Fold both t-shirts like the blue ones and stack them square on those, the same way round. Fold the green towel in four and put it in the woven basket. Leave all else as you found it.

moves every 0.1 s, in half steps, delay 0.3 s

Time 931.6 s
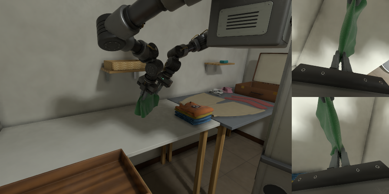C517 R513565492449584517431448550008e595486521 L491565464469584544568552449009e466483394

R475430518514508519500e497480506 L468430523516510519500e481462486
R475426516516506519500e495476506 L468424523516508519500e481460488
R473418516516504519500e493472507 L470418521518506519500e483458487
R473414514516504519500e491470507 L469414519517504517500e485454489
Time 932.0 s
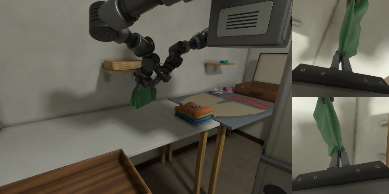C517 R508552496440575528443435551008e594482522 L484553469464575556556565449009e462475391

R477412514513504517500e488470505 L471412517515504515500e485452487
R479412514513504515500e486468501 L475412516513504515500e487456493
R481412512513502513500e482468500 L479414514513502513500e491458493
R483412511513502511500e478468496 L481412512513502513500e494456495
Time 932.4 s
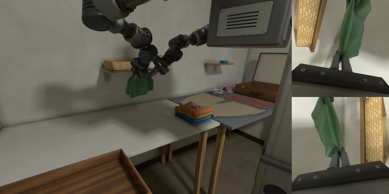C517 R503536499432563537453424545008e592476524 L478536473458564565546576455008e458465389

R485412509511502511500e475464494 L483412510511502511500e494452495
R487412507511504511500e467460491 L483412510509502511500
R489412507511504509500e461436489 L487412507509502509500
R490414505509502507500e463408489 L489414507509500507500
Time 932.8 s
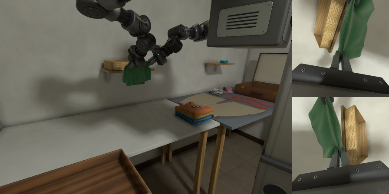C517 R499518501427554542461417539008e588469523 L474518476455554571539583461008e457456387

R492430505506502505500e471406488 L492430505506500505500
R496450504e481426492 L494448503504500506500
R498474502e491456493 L498472500
Re496482496
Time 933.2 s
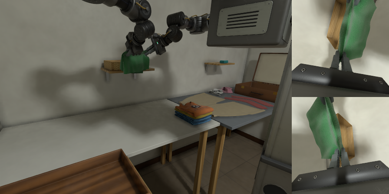C517 R497501502425547546466412534008e582453521 L471501477453548574534587465008e457446387

R500500502
hold
L500498500
R502498500502500502500
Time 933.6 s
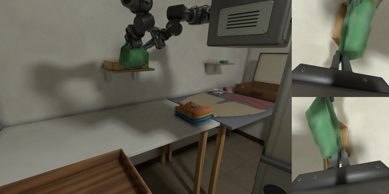C517 R496496502425546547467412534008e580447520 L471496477452546575533588466008e457444387

hold
R502500500
hold
R500500500
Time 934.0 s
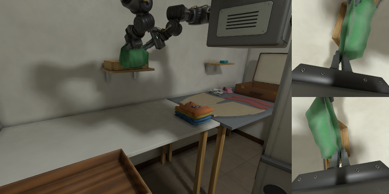C517 R496496503425546547467412533008e581447520 L471496478452547575533588466008e457443387

hold
hold
hold
hold
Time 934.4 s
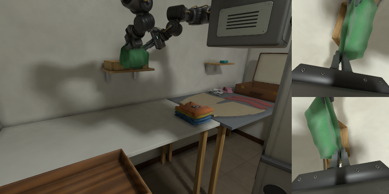C517 R496496503425546547467412533008e581448520 L471496478452547575533588466008e457443387

hold
hold
hold
hold
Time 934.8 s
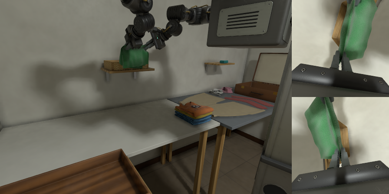C517 R496496503425546547467412533008e581447520 L471496477452546575533588466008e457443387

hold
R500506502500502500500e500496500 L498506502
R500514502e496492496 L496512504500500500500
R498520504498504498500e494494495 L495520506498502498500
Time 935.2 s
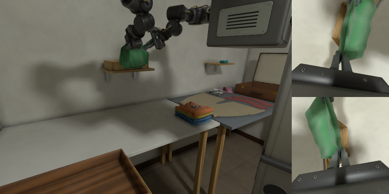C517 R496496503425546547467412533008e581447520 L471496478452547575533588466008e457443387

R499526506498504496500e496498494 L495524508498506498500
R499520506498504498500e494496497 L495520508
R500516504498504498500e494492495 L496516504500504500500
R500506502e498492498 L500506502500502500500
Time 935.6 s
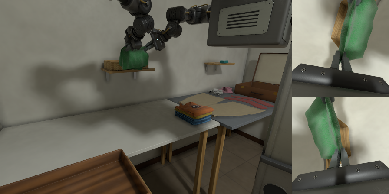C517 R496499503426547548467412535008e579446520 L470499479453548574534587465008e456446385

Re500496500 L502502500
hold
hold
hold
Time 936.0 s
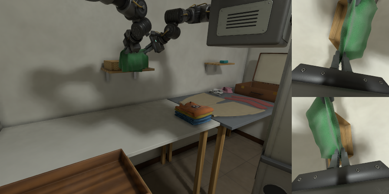C517 R496502504428549549466413537008e579445519 L469502480455549575533587463008e455448384

hold
hold
hold
L500498500 B507500497
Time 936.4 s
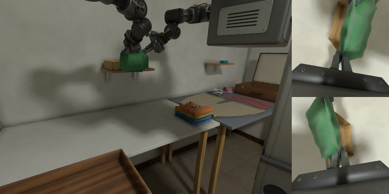C517 R496502504428549549466413537008e579445519 L469502480455549575533587463008e455448384

B521500492
B536500485
B546499480
B551499477
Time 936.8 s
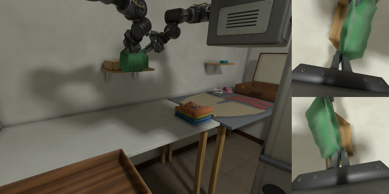C517 R495501505428548549467413537008e576445521 L468501481455548575533587464008e453448387

R497506510 B548499479
R504498500500500502500 B538499484
B524499490
hold
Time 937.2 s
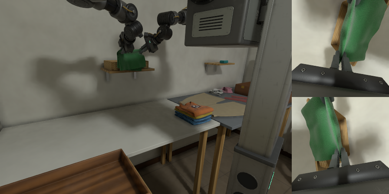C517 R486503527431550553468414539008e570445536 L458503505460549577532586461008e439448408

hold
R514490481
hold
hold
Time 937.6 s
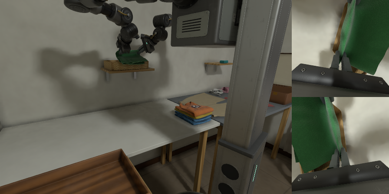C517 R484503534432549554469414540008e569445541 L456503512462549578531587460008e435448416

hold
hold
hold
hold
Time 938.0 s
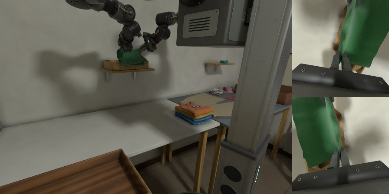C517 R486501532431548554469413539008e569445541 L458501509461548578530587461008e435448415

hold
B500500500
hold
hold
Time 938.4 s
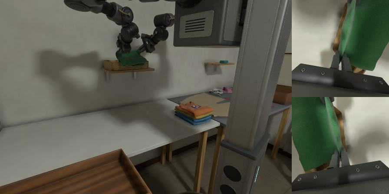C517 R485502532431549554469413539008e569445541 L457502510461549578531587461008e435448415

R496504504 L496504504
hold
hold
hold
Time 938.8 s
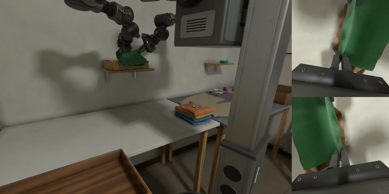C517 R485502533432549554469413539008e569445541 L456502511461549578531587461008e435448416

hold
hold
hold
hold
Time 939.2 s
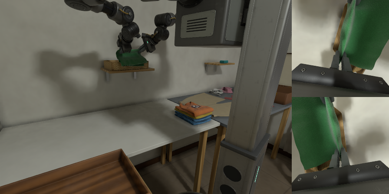C517 R485502532431549554469413539008e569445541 L457502510461549578531587461008e435448416

hold
hold
hold
hold
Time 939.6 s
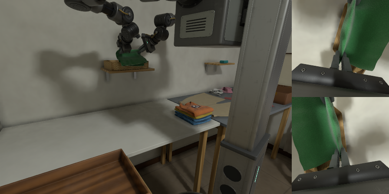C517 R485502532431549554469413539008e569446541 L457502510461549578531587461008e435448416

hold
hold
hold
hold
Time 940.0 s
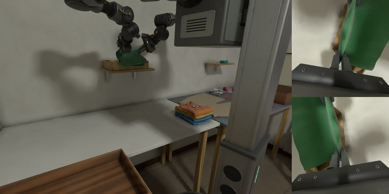C517 R485502532431549554469413539008e569445541 L457502510461549578531587461008e435448416

hold
R500498500496504498500 L498498502496502498500
R498498500492506495500e487474489 L494498504492506495500
R496500502487508489500e483458485 L491498507487508491500
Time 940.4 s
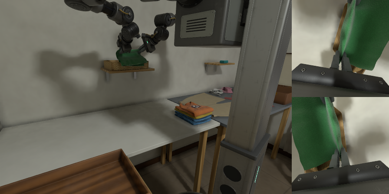C517 R485502532431549554469413539008e569445541 L457502510461549578531587461008e435448416

R494504503483510487500e483452483 L489502509483508487500
R494508503481510486500e485456483 L487506509481508488500
R494510504481510486500e489468487 L487510511479508488500
R495510506479510484500e496488494 L489512513479508486500
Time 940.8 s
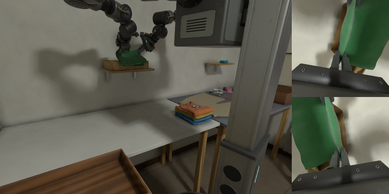C517 R484502533437557553466419547008e566439539 L455502512468557575534581453008e435446414

R493512509479508484500e498498498 L489512517477508486500
R493516511479508486500 L487514517477506486500
R491516513479508486500 L486514519479506488500
R489516515481506486500 L486516521479506488500
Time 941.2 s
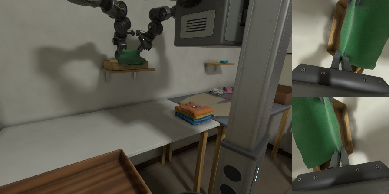C517 R483505534448570548462430560008e564435537 L453505515478570568538570440008e436443416

R488514519483506487500 L484516523481506490500
R486516525483506489500 L482516528481504490500
R484516527483506489500 L481516532483504491500
R486512525487504491500 L484512529487504493500
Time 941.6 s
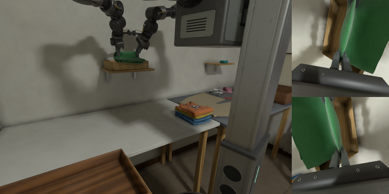C517 R481508537457581540459443571008e562436536 L450508519487581558541557429008e439442422

R492508519492504495500 L490508521492502497500
R497502508 L495504510496500498500
hold
R500498498
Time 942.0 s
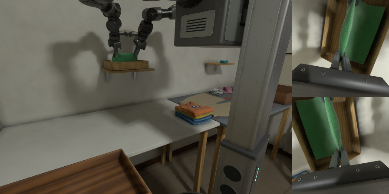C517 R478511542463587534458452577008e560438535 L446511525492586550542549423008e444442429

L500498498498500500500
hold
L500500500498500498500
R502500502498500498500
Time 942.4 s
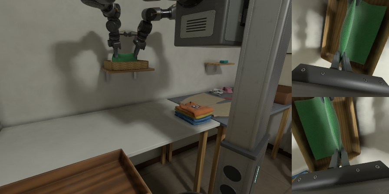C517 R477511542463587534458452577008e560438534 L446511525492586550542548423008e445442430

hold
hold
hold
hold
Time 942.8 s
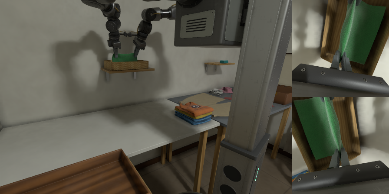C517 R478511543464587533458453577008e560438534 L446511525493587549542547423008e445442430

hold
R500504500 L500504500
R502504500
hold
hold
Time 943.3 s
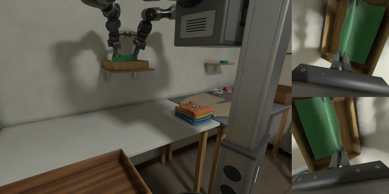C517 R477511542464587533458453577008e560438534 L446511525493587549542547423008e445442430

R497494508500500500500 L497494506
R491486517 L491486517
R484476527502500500500 L484476527500500502500
R481470534502500502500 L481470532502500502500
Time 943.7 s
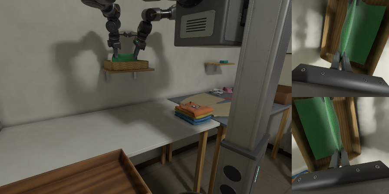C517 R477511543464587534458453577008e560439534 L446511526493587549542547423008e446443431

R481464536502500502500 L481464534
R483464532502500502500 L481464532502500502500
R486468525 L486468525502500502500
R492478519502502502500 L491478517
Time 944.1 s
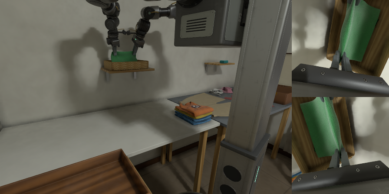C517 R474505549463586535458451577008e559436533 L442505532492586550542549423008e450440436

R497488508 L495488508
R498496502
L500498500
hold
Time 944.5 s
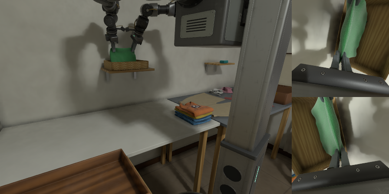C517 R472501553462585536459450576008e558434532 L440501536492585551541550424008e454438439

hold
L502500498
hold
hold
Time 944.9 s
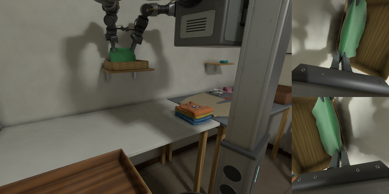C517 R471501553462585536459450576008e557434532 L440500536492585552541550424008e454438439

hold
hold
hold
hold
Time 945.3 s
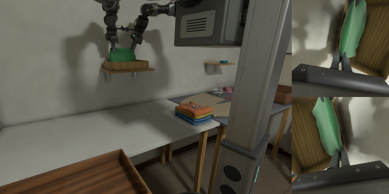C517 R471501553462585536459450576008e557434532 L440500536492585552541550424008e454438439

hold
hold
hold
hold
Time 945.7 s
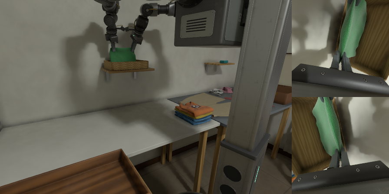C517 R471501553462585536459450576008e557434532 L440500536492585552541550424008e454438439

hold
hold
hold
R500494500502500502500 L500494500502500502500
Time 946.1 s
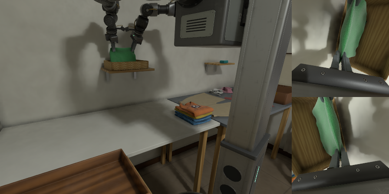C517 R471501553462585536459450576008e557434532 L440500536492585552541550424008e454438439

R500488502506500503500 L500488502506500503500
R500480502508500505500 L498482502510500505500
R500478502510500505500 L498478502511500507500
R498480502510500505500 L498480500508500505500
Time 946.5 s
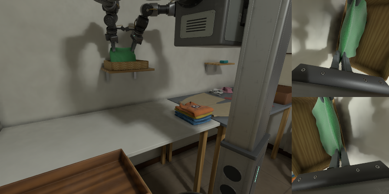C517 R471500554461584538460448575008e558433532 L440499536491584553541552425008e453437438

R498486502508500503500 L498484502506500503500
R500492502504500504500 L500492502504502502500
Re502492500
L500500500502500502500
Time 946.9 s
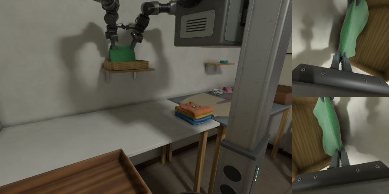C517 R471496554459580543461442571007e559432532 L440496537488580558539558428008e450437435

R500498500502500500500
hold
hold
hold
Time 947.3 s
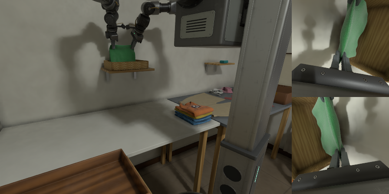C517 R471496554458580543461441571007e559431532 L439495537487580559539559429008e449437434

hold
hold
hold
hold
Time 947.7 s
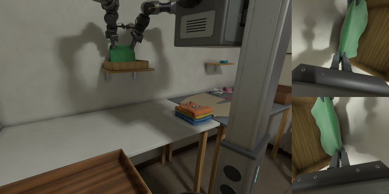C517 R471495554458580544461441571007e559431532 L439495537487580559539559429008e449437434

hold
hold
hold
hold
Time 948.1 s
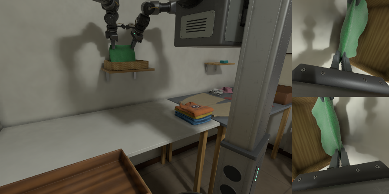C517 R471495554458580544461441571007e559431532 L439495537487580559539559429008e449437434

hold
R507500489496500498500 L507500487496500498500
R514500477490500495500 L512500475490500495500
R521498462481500490500 L519498462483500489500e506476503
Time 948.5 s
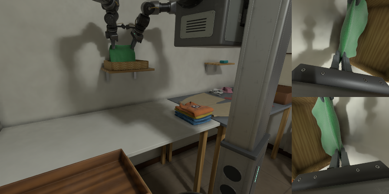C517 R471496554458580544461441571007e559431532 L439495537487580559539559429008e449437434

R524498454477500486500 L524498456477500486500
R526498452475500486500e495482492 L526498452473500486500
R528500451473500486500e497474492 L528500449473500486500
R528502453473500484500e497470488 L526500452473500486500
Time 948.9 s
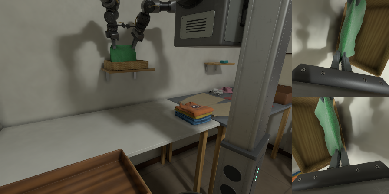C517 R474496548463586534458452577007e559429532 L443495530492586551542549423008e450433434

R526502454473500484500e495474486 L526502454471500484500
R524502454473500484500e495478486 L524504454471500484500e532474523
R524504456473500484500e495482488 L524504456473502484500e532472521
R526506456473500484500e493484489 L526506454473502486500e532476521
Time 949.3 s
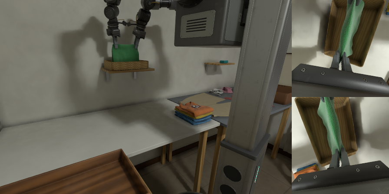C517 R480496538472594518454471584007e559424530 L448496521501594534546530416008e453429437

R524508458475500486500e495488490 L524506456473500486500e532482525
R519506466479500488500e496496494 L519508464477500488500e530488522
R514504477483500491500e494502497 L512504477483500491500e524492518
R507504489 L507504487
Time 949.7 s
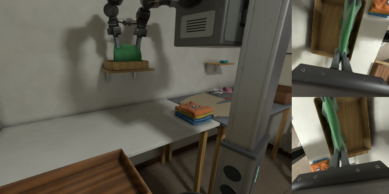C517 R485497529482598501452491587007e558421528 L453497512511598516547509412008e459425440

hold
R502500498498500498500
L502500496498500498500
hold
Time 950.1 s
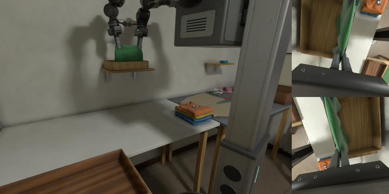C517 R486498526485599494452499588007e558421528 L455498509514599509548501412008e461424442

hold
L500500500
hold
R500500500
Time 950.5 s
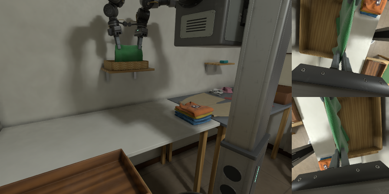C517 R486498526486599493452499588007e558421528 L455498509515598509548501412008e462424442

hold
hold
hold
hold
R502484498498500498500e501482494 L502484498498500498500
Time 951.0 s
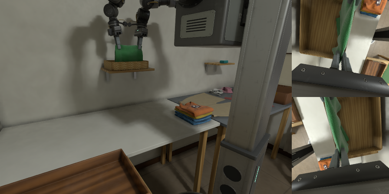C517 R486498526486599493452499588007e557421528 L455498509515598509548501412008e462424442

R504468496496500498500e503468486 L504468496496500498500e518470502
R507454489494500497500e503462484 L507454489494500499500e522456498
R511452483494500497500e503468486 L510452481492500497500e520456496
R514462477494500497500e507470491 L514464475492500495500
R518482470494500497500e512476497 L515482469492500497500
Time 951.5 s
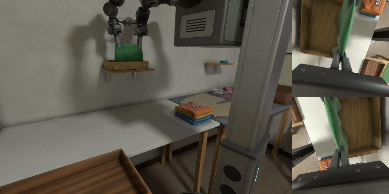C517 R486494526487599492452501588007e558416525 L455494509516598508548499412008e464419442

R523496462494500497500e519484506 L521496460494500497500e471476462
R526502452494500497500 L526500450494500497500e458474449
R528502447494500497500 L527502445494500497500
R526502452494500497500 L526502450494500497500
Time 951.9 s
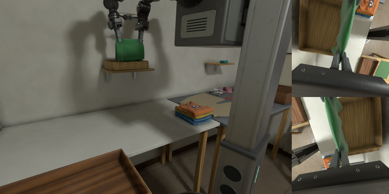C517 R490488521489599488452505588007e560411525 L458488503517598503548494412008e463413438

R519510466494500497500 L519510464494500497500
R514520479494500497500 L512522477494500497500
R507540489492500497500 L507540487492500495500
R503552494492498497500 L503552494
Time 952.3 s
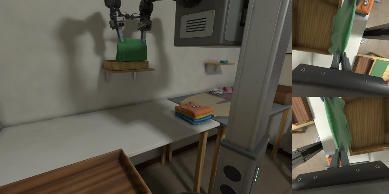C517 R494488511490598485453509588007e563412528 L463488493519598500548491413008e456411430

R502552496494500497500 L502552496494500497500
R502538496498500496500 L502538496
R504518496 L502518496
R504504498
